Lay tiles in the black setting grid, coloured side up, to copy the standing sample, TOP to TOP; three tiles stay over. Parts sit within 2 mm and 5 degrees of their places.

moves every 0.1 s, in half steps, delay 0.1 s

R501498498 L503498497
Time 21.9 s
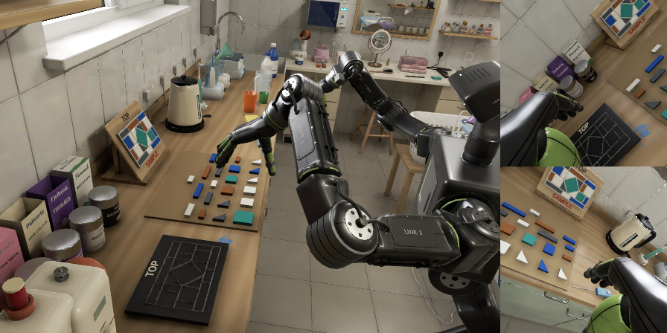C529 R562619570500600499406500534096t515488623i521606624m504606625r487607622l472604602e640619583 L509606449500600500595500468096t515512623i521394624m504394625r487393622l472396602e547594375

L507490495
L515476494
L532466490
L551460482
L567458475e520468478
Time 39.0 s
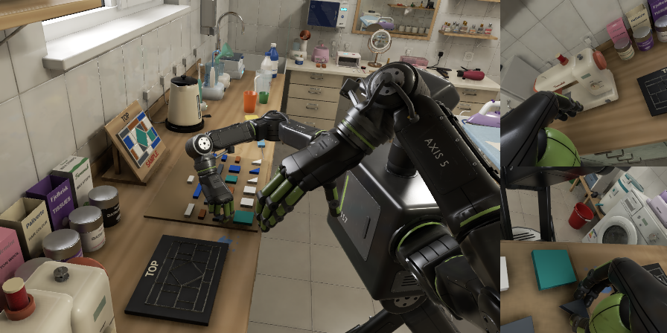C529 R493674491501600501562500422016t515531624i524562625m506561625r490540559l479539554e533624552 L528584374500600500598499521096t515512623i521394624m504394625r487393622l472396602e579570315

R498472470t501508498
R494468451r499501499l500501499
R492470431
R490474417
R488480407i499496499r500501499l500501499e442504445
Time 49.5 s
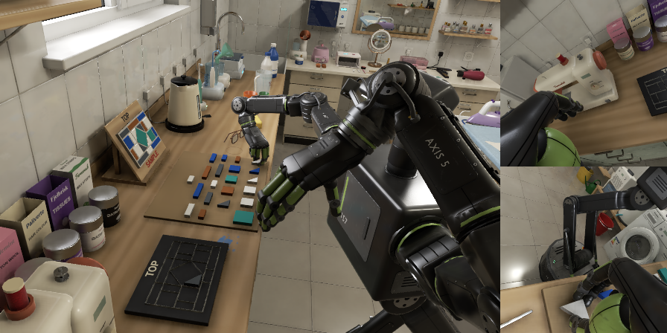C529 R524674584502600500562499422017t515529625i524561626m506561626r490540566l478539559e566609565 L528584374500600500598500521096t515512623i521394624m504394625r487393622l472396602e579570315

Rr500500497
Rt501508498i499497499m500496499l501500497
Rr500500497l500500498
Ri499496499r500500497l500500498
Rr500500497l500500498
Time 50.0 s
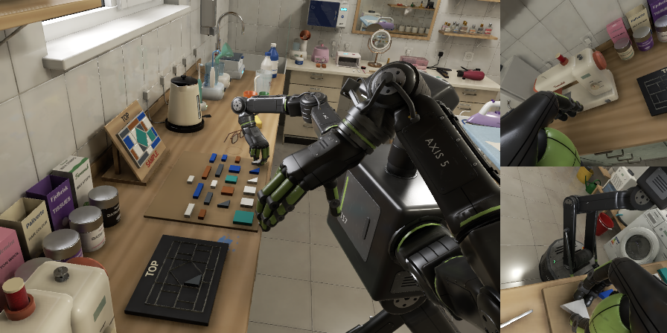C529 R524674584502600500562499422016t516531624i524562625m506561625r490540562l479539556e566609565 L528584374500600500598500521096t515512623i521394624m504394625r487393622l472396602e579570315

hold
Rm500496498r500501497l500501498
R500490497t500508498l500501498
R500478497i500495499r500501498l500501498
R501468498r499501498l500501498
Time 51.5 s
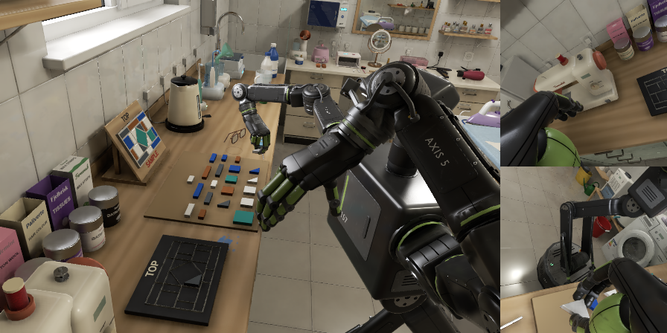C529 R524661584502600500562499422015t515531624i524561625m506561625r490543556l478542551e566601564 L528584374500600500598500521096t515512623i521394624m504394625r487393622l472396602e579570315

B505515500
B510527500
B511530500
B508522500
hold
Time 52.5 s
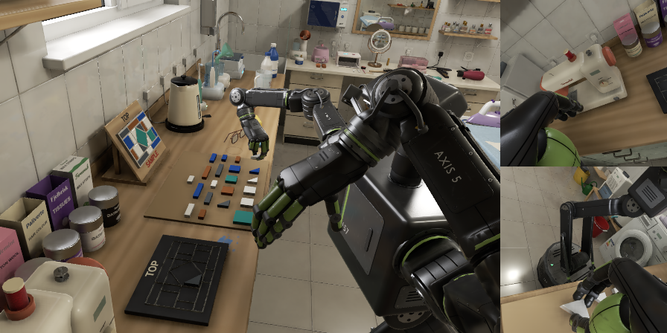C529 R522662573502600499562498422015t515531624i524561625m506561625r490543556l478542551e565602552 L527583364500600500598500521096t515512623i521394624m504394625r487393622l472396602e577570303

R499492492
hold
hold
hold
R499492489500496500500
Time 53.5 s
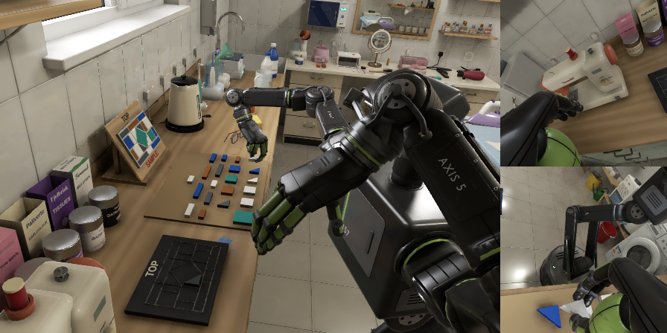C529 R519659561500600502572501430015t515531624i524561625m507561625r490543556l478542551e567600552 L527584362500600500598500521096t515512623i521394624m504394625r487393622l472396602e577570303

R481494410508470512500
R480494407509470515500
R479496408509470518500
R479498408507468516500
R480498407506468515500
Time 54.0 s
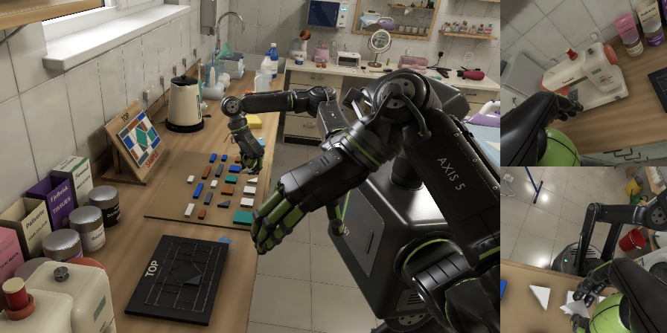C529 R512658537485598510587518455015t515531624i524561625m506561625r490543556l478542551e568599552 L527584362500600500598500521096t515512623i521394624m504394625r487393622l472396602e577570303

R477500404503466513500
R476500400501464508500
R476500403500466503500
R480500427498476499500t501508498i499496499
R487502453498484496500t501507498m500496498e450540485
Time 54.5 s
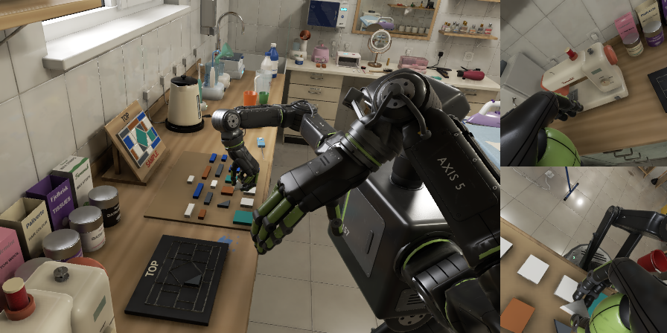C529 R505658511475597506595526485015t515531624i524561625m506561625r490543556l478542551e553613551 L526584362500600500598500521096t515512623i521394624m504394625r487393622l472396602e577570303

R492502465498488496500e462514487
R492500465500488497500e463498488
R492498465500488497500t501508498e464500484
R488500457499486494500e454496481
R482502436499478489500e431490464
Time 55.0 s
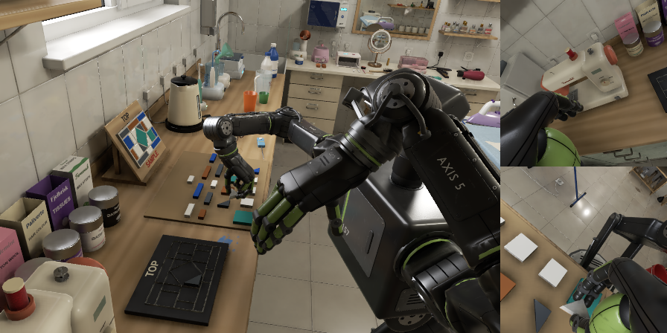C529 R502659501478598502598522497015t515531624i524561625m506561625r490543556l478542551e541618547 L527584362500600500598500521096t515512623i521394624m504394625r487393622l472396602e577570303

R476500419500472484500e411484448
R474502412502470481500e403480432
R474504409502468481500e407480421
R475506407504468483500e413478411 Le500498497
R476508406504468485500e420476402
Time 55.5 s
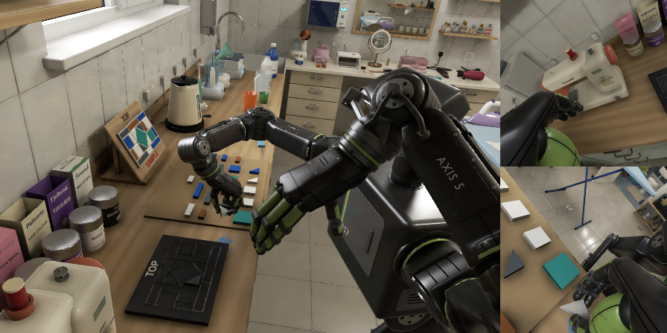C529 R495660478494600500597506524015t515531624i524561625m506561625r490543556l478542551e518613531 L526584362500600500598500521096t515512623i521394624m504394625r487393622l472396602e577569303

R474508402502466491500e429468394
R476508400501464496500e440458387
R477510404500466500500t501509498e454452388
R478512413499470502500t501510497i498494498m500495498e468456394
R481514428499474502500e478474407
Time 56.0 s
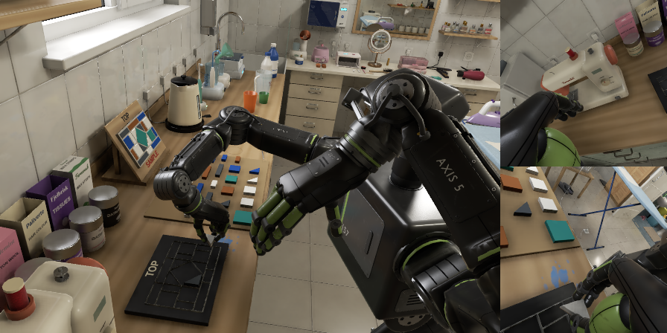C529 R487664451501600502584499554015t515531624i524561625m506561625r490543556l478542551e500603502 L526584361500600500598499521096t515512623i521394624m504394625r487393622l472396602e577570303

R486516445499478502500e486492429
R491516464497486500500i499495498m500496498
R495514481497492500500t501506499i500496499m501497499
R501506493
R501500498
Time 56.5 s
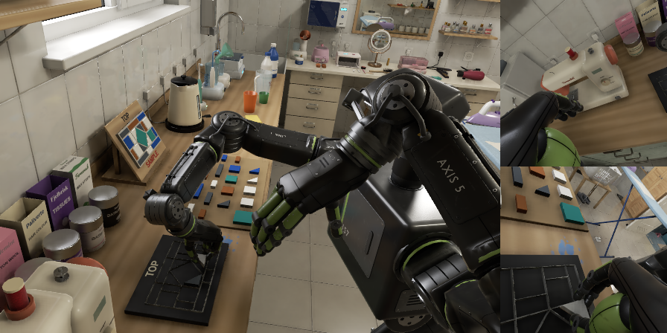C529 R484668439501600501576499566015t515531624i524561625m506561625r490543556l478542551e496601485 L526584361500600500598499521096t515512623i521394624m504394625r487393622l472396602e577570303

Rt501507498
hold
hold
R502498504
R503498505
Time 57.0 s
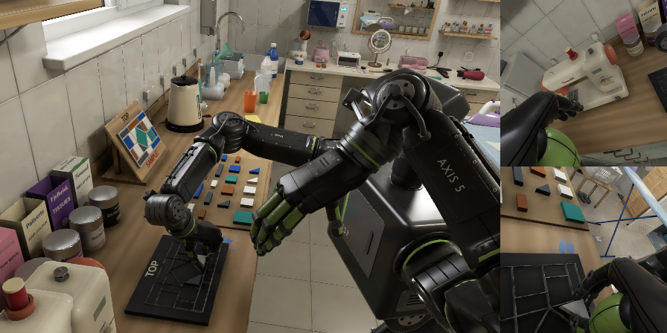C529 R484668439500600501576499565015t515531624i524561625m507561625r490543556l478542551e496601484 L526584361500600500598499521096t515512623i521394624m504394625r487393622l472396602e577570303

R503498505
hold
hold
hold
R502506501503504500500
R500512500503506500500
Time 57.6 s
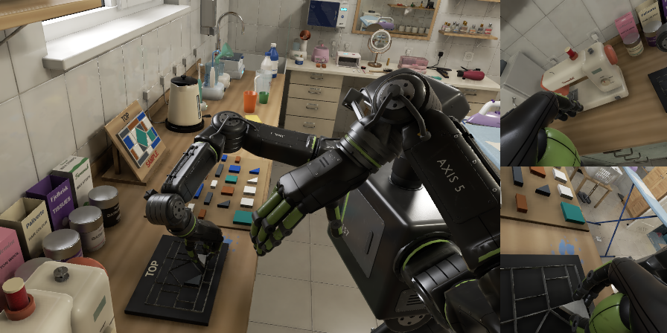C529 R484668439500600501576499565015t515531624i524561625m507561625r490543556l478542551e496601485 L526584361500600500598499521096t515512623i521394624m504394625r487393622l472396602e577570303

R500516500
R502516501
hold
hold
R503498500499502502500
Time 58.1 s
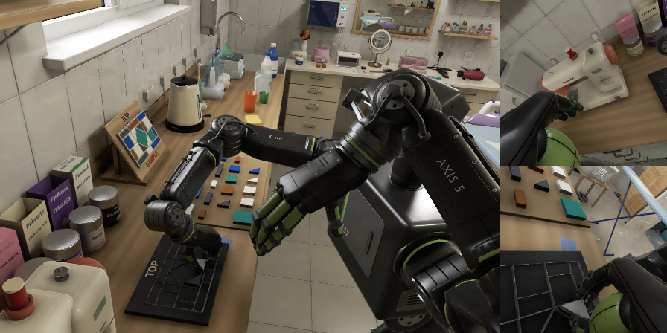C529 R484672439501600502577498563015t515531624i524561625m507561625r490543556l478542551e495604484 L526584361500600500598499521096t515512623i521394624m504394625r487393622l472396602e577570303

hold
R502498501500500500500
Rt501505499i499497499m500498499
Rt500502500i500499500m500499500
Rt500499500i500501500m500501500
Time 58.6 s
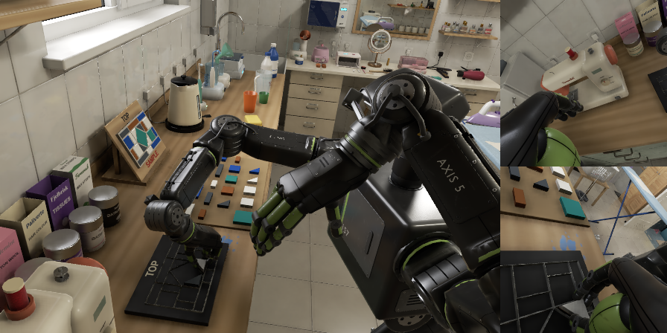C529 R484672439500600502578499563016t516530624i524561625m507561625r490543556l478542551e495604484 L526584361500600500598499521096t515512623i521394624m504394625r487393622l472396602e577570303

Rt500497500i500503500m500503500
Rt500496500i500504500m500505500
hold
Rt500499500i500504500m500503500r500499502l500499501
Rr500496504l501498505
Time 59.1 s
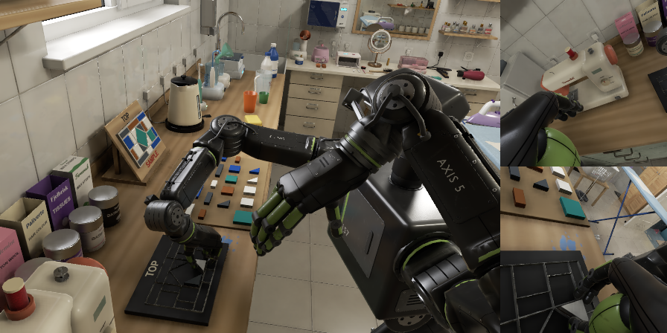C529 R484672439500600502578499563025t515526624i524565626m507566625r490543556l478542551e495604484 L526584361500600500598499521096t515512623i521394624m504394625r487393622l472396602e577570303

Rr500499505l500499503
Rr500499503l501498504
Rr500501504l501498503
hold
Rr500501503l500500502
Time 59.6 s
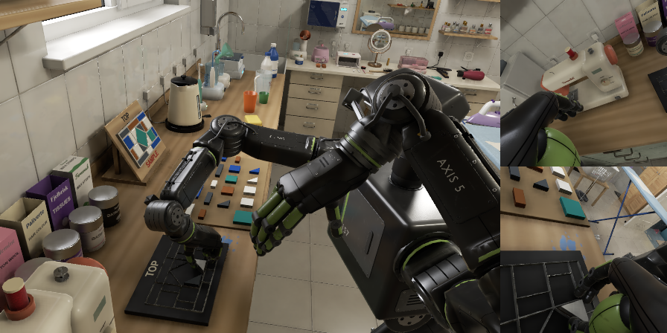C529 R484672439500600502578499563026t515526624i524568626m507567625r490541562l479539557e495604484 L526584361500600500598499521096t515512623i521394624m504394625r487393622l472396602e577570303

R502496501t500499500m500502500r500500502
R502484501l500500501
R502472507500502500500r500499501l500500501
R510468532500512500500r500499501e509476536
R520470560500524500500
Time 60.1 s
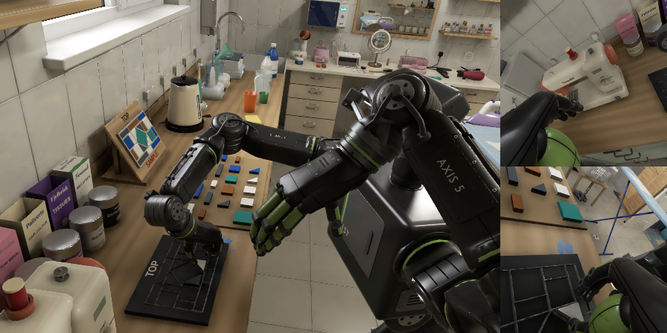C529 R484668440500600502579498562028t515525624i524568626m507569625r490541565l478539559e496602485 L526584361500600500598499521096t515512623i521394624m504394625r487393622l472396602e577570303

R529474588500534500500
R534480607500542500500
R538486618500548500500e557496626
R540488622498550499500e573500626
R539490620498550499500e585514621
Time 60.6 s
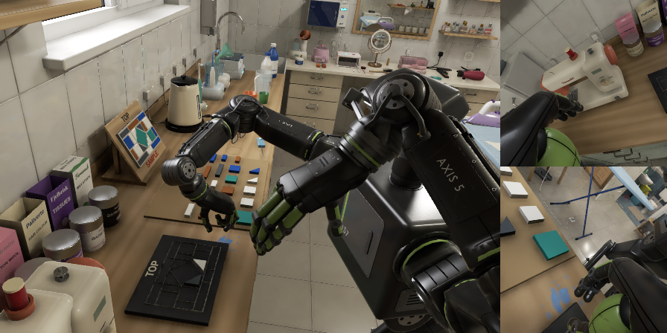C529 R493663467500600502596500528028t515526624i524568626m507569625r490540566l478539559e506599513 L526584361500600500598499521096t515512623i521394624m504394625r487393622l472396602e577570303

R539494620501550498500e597524612
R538496621501550498500e604526597
R538496621501548498500
R538498621501548498500
R537498616502548501500
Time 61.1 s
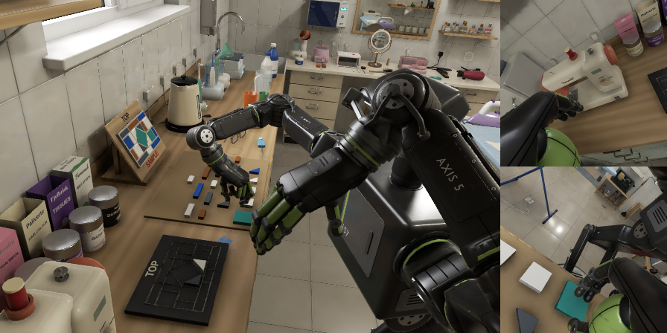C529 R504662501501600501598499481028t515526624i524568626m507569625r490540566l478539559e534605542 L526584362500600500598499521096t515512623i521394624m504394625r487393622l472396602e577570303

R527500587502536501500
R519500556501524498500
R513498541503518500500
R511500537503516500500
R511500540501516498500
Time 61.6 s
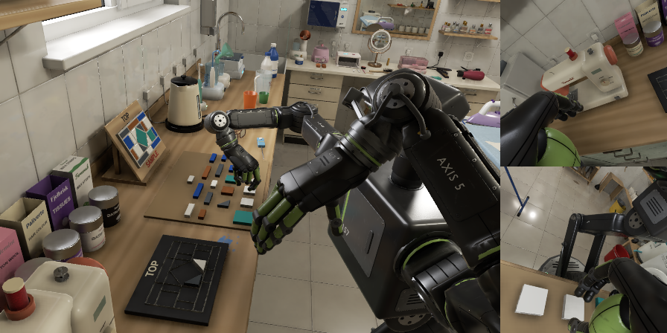C529 R511662521501600501589499454028t515526624i524568626m507569625r490540566l478539559e554614551 L526584362500600500598499521096t515512623i521394624m504394625r487393622l472396602e577570303

R515500554500522500500e538498507 Le501500498
R525504580502532501500e555494511
R532508601503540500500e564494511
R529510591502536501500
R521512566502528501500
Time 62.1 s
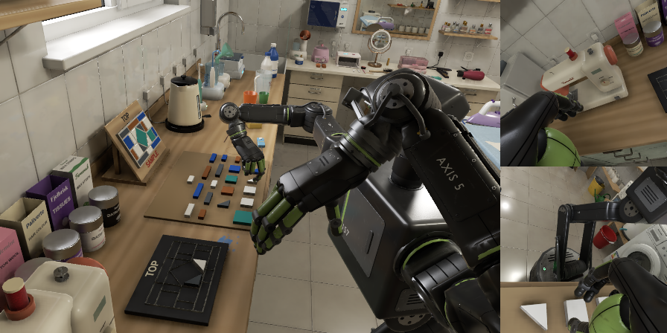C529 R517664541502600500573499431028t515526624i524568626m507569625r490540566l478539559e567614553 L527584362500600500598500521096t515512623i521394624m504394625r487393622l472396602e577570303

R514516543500520500500
R507514523500510500500
R501506508
R500500500
hold
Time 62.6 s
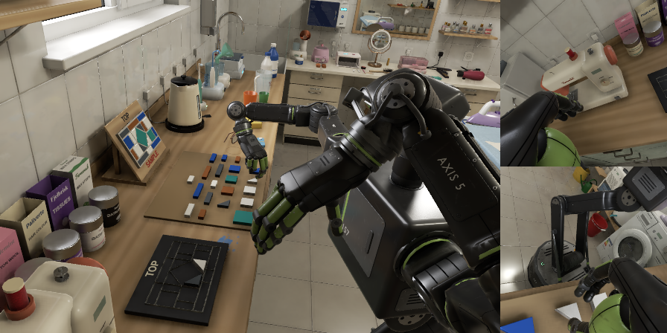C529 R520667550501600500564499423028t515526624i524568626m507569625r490540566l478539559e572614554 L527584362500600500598500521096t515512623i521394624m504394625r487393622l472396602e577570303

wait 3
R499498494
R498498493
R499498494
hold
hold
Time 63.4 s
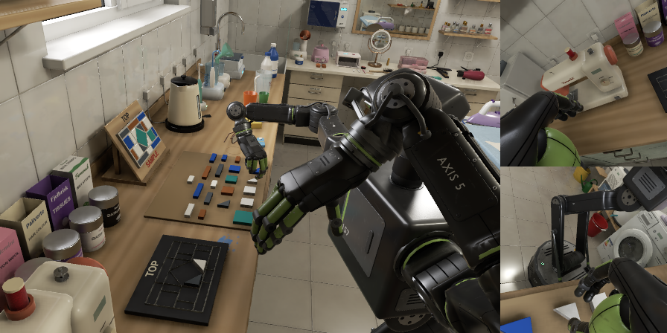C529 R520667549501600500564499423028t515526624i524568626m507569625r490540566l478539559e572614554 L527584362500600500598500521096t515512623i521394624m504394625r487393622l472396602e577570303

R501500498501502498500
R500510497501504498500
R498524496500506500500
R500528497500504500500
R501522498
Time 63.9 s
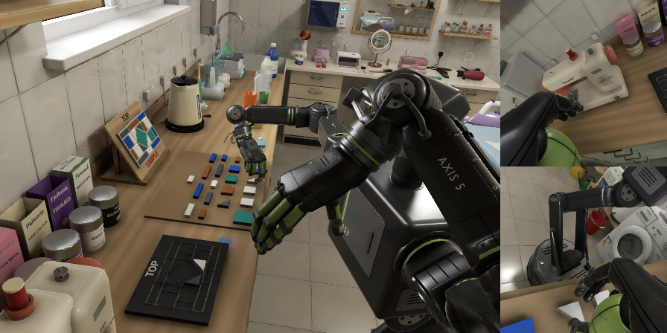C529 R520671549502600501561499421028t515526624i524568626m507569625r490540566l478539559e572614554 L527584362500600500598500521096t515512623i521394624m504394625r487393622l472396602e577570303

R501512498
hold
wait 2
Rt500505500i499494500m500495500
hold
Ri500494500m500495500
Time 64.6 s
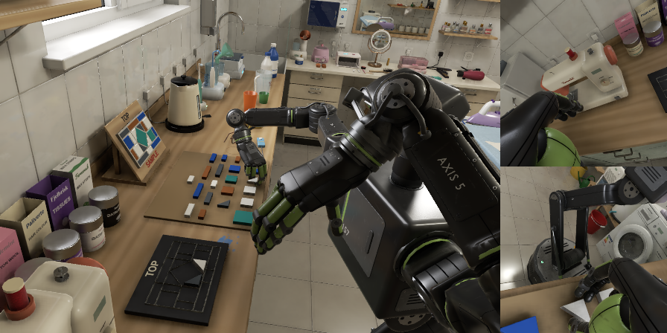C529 R520674549502600501561499421026t515526624i524566626m507568625r490540566l478539559e571614554 L527584362500600500598500521096t515512623i521394624m504394625r487393622l472396602e577570303

Rt500504500i500494500m500495500
Rt500499500i500494500m500495500
Rt500501499i500498499m499499499
Rt500507498i499498498m499498498r500500499
Rt501513496i499497498m500498498r500500497l501501498
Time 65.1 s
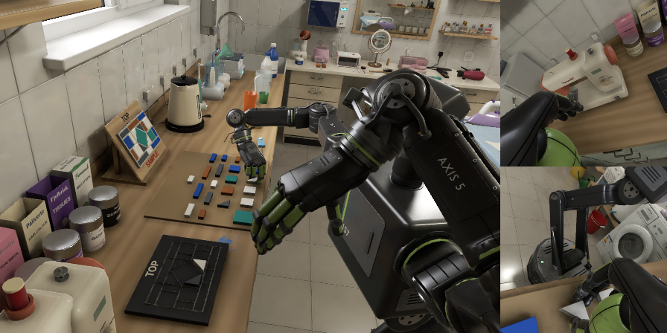C529 R520674549502600501561499421018t515528625i524559626m507562626r490540566l478539559e571614554 L527584362500600500598500521096t515512623i521394624m504394625r487393622l472396602e577570303

Rt501513497i499496499m500496499l501501497
Rt501511497i499495498r500500497
Ri499494498m500495498r500500497l501500498
Rt501509498l500500498
Rr500500497l500500498
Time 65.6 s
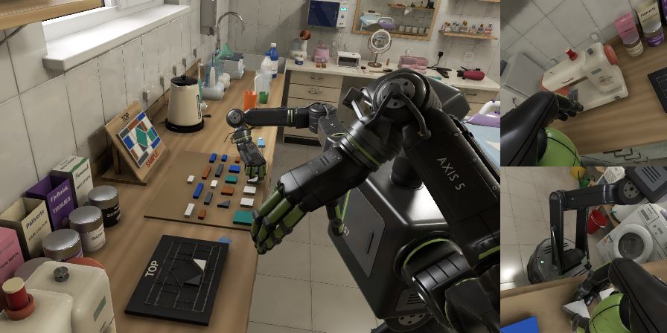C529 R520674549502600501561499421015t515532624i524560625m506563625r490540562l479540556e571614554 L527584362500600500598500521096t515512623i521394624m504394625r487393622l472396602e577570303

R498492496
R496482492500502500500t501510497r500501497l500501498
R492474478500508500500
R484468459500516500500
R475468439500522500500r499501498l500501498
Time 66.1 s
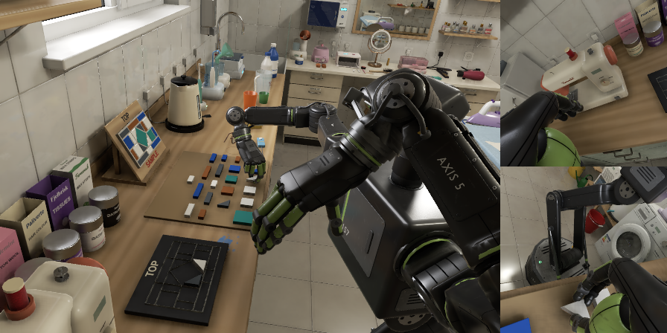C529 R519671547502600501559499420015t515531624i524560625m506562625r490541558l479540553e572614554 L527584362500600500598500521096t515512623i521394624m504394625r487393622l472396602e577570303

R469472421500528500500
R465478407500532500500
R461482402499534502500
R460484400499536502500
R461486399497536500500
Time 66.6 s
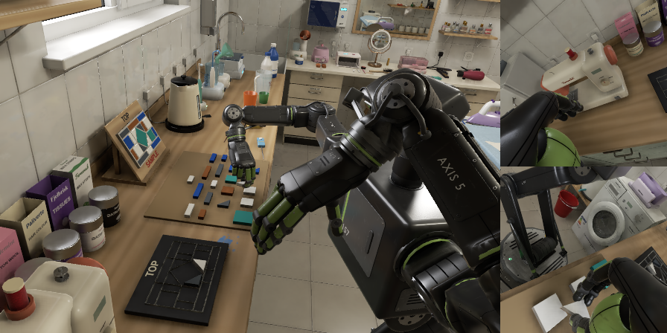C529 R509664525502600501536500407015t515531624i524560625m506562625r490542556l478541551e569614554 L527584362500600500598500521096t515512623i521394624m504394625r487393622l472396602e577570303

R461490399497536500500
R460492398499538502500
R460494398499538502500
R460496398499536502500
R460496398499536502500
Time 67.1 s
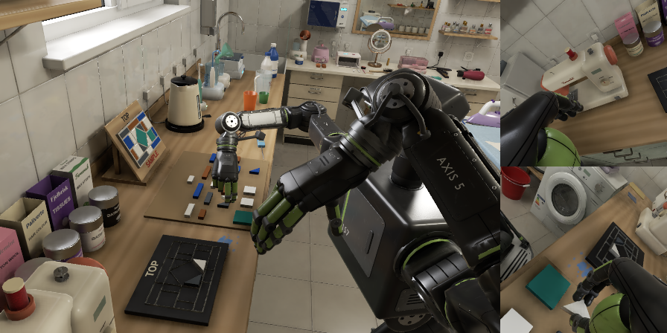C529 R498662498502600501502501400015t515531624i524560625m506562625r490542556l478541551e561613553 L526584362500600500598500521096t515512623i521394624m504394625r487393622l472396602e577570303

R460498398499536502500
R460500398499536502500
R461500399499536502500e427492472 Le500500500
R461502399499536502500
R460502398502536501500
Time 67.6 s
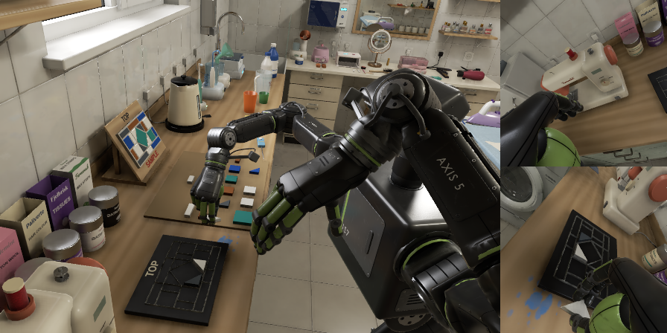C529 R486663470502600501468501405015t515531624i524560625m506562625r490542556l478541551e543613547 L526584362500600500598500521096t515512623i521394624m504394625r487393622l472396602e577570303

R461506399502536501500
R461506399500536503500
R461510402500536500500
R462512407500534500500
R466514418502530501500e432494422
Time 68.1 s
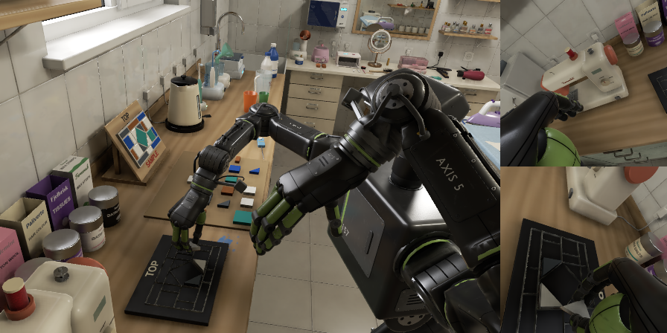C529 R475664443502600501438502422015t515531624i524560625m506562625r490542556l478541551e519611531 L526584361500600500598500521096t515512623i521394624m504394625r487393622l472396602e577570303

R472514430500526503500
R480514448500518503500
R488516467502512501500
R493512484
R498504496499502502500
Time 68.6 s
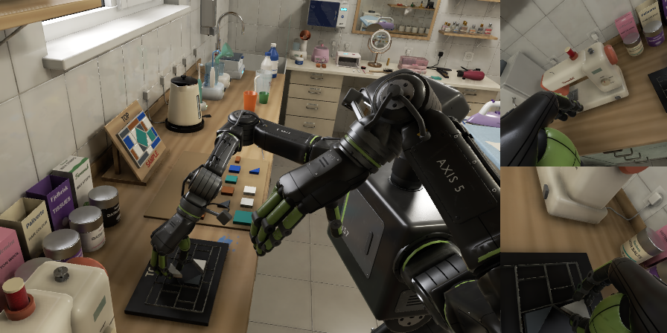C529 R467669426501600502423502436015t515531624i524560625m506562625r490542556l478541551e505611515 L526584361500600500598499521096t515512623i521394624m504394625r487393622l472396602e577570303

hold
hold
hold
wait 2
R503500503
hold
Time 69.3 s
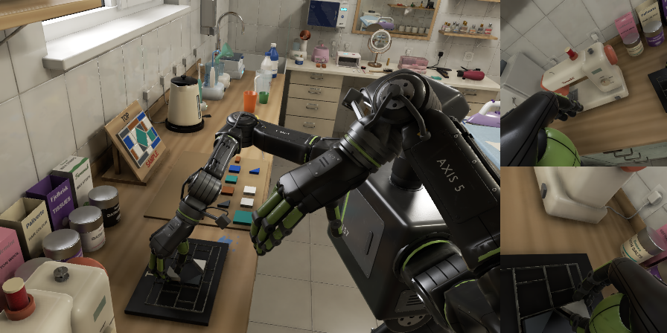C529 R467670425501600501422502437015t515531624i524560625m506562625r490542556l478541551e505612514 L526584361500600500598499521096t515512623i521394624m504394625r487393622l472396602e577570303

hold
hold
R499502502500502500500
R496508502502504501500
R499510502502504501500
R502510501
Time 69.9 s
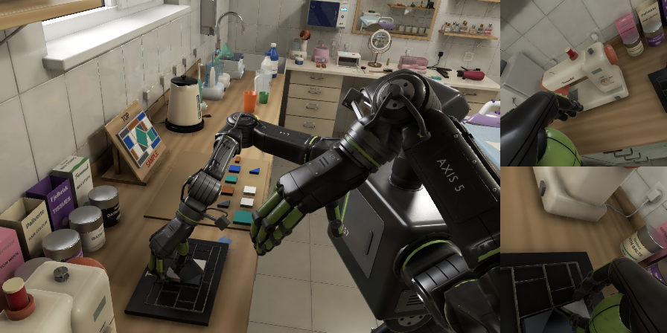C529 R466671426501600502421502438015t515531624i524560625m506562625r490542556l478541551e505612514 L526584361500600500598499521096t515512623i521394624m504394625r487393622l472396602e577570303

hold
hold
hold
Rt501505499i499497499m500498499
Rt500499500i500499500m500499500
Rt500498500i500502500m500502500
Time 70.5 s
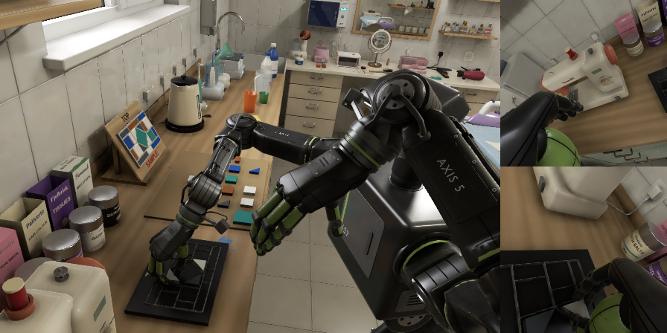C529 R466673426500600502421502439015t515531624i524560625m507562625r490542556l478541551e505613514 L526584361500600500598499521096t515512623i521394624m504394625r487393622l472396602e577570303

Rt500496500i500504500m500504500
hold
Rt500498500i500504500
Ri500503500r500500503l500500503
Ri500503500m500501500r500499503l500499503
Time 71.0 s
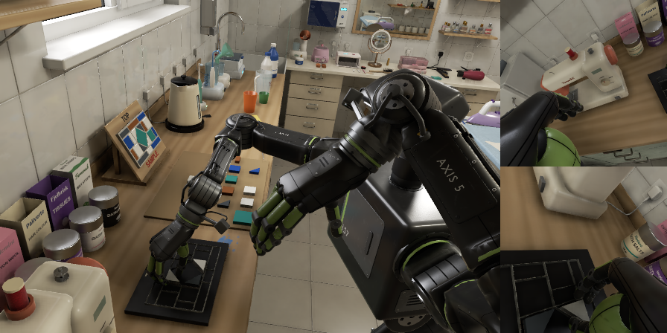C529 R466673426500600502421502439024t515527624i524564625m507566625r490542556l478541551e505613514 L526584361500600500598499521096t515512623i521394624m504394625r487393622l472396602e577570303

Rr500499507l501498506
hold
Rr500500503l500500503
Rr500500502l500500502
Rr500500502
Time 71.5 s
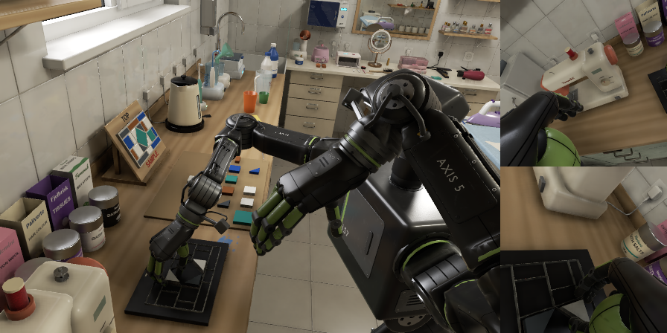C529 R466672426500600502421502439026t515526624i524567625m507567625r490541563l478540558e505613514 L526584361500600500598499521096t515512623i521394624m504394625r487393622l472396602e577570303

R502490501t500499500i500501500m500501500
R502476501r500500502l501500501
R507468513499492502500
R515468538499480502500
R522472565500468500500
R529478585500456500500 L503498503
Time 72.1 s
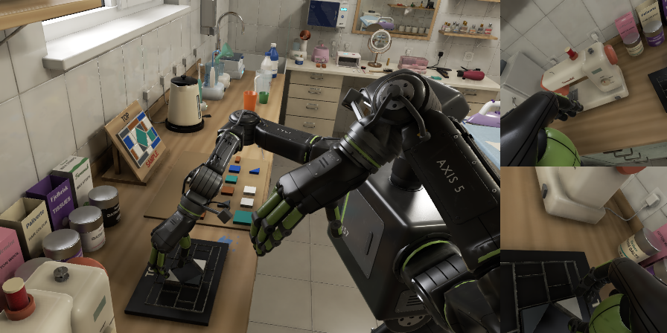C529 R468667429500600502425501433028t515526624i524568625m507568625r490541566l479539559e508611519 L526584361501600501598499521096t515512623i521394624m504394625r487393622l472396602e577570303

R533484599497448500500
R535488606497444500500
R535492606500444500500
R535496606501442498500
R537498607501442498500
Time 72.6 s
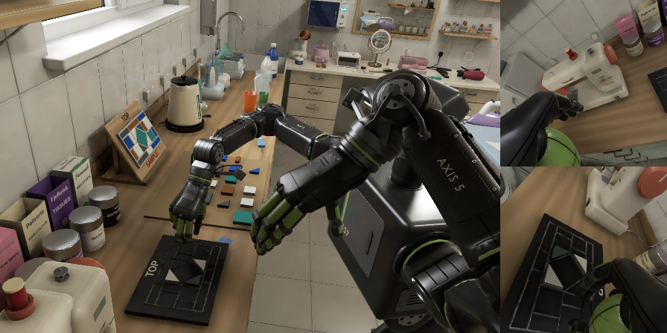C529 R477663456499600501465500406028t515525624i524568625m507568625r490541566l479539560e528612539 L526584362500600500598500521096t515512623i521394624m504394625r487393622l472396602e577570303

R537500607501442498500
R537502607501440498500
R538506608501440498500
R536508604501442498500
R534510600503446497500
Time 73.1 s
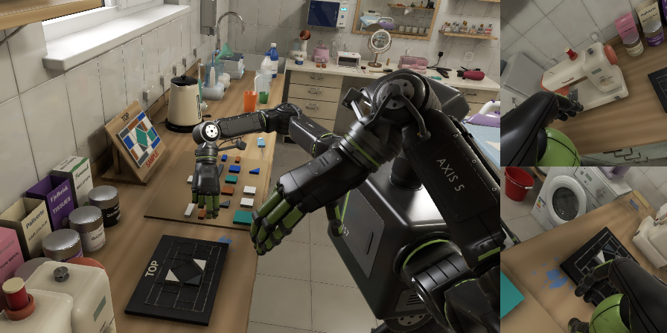C529 R487663485500600500520500402028t515525624i524568625m507568625r490541566l479539560e542614547 L526584362500600500598499521096t515512623i521394624m504394625r487393622l472396602e577570303

R530512589504452498500
R526516575504458498500
R520518555504468498500
R513520534503480497500
R509516518503490497500
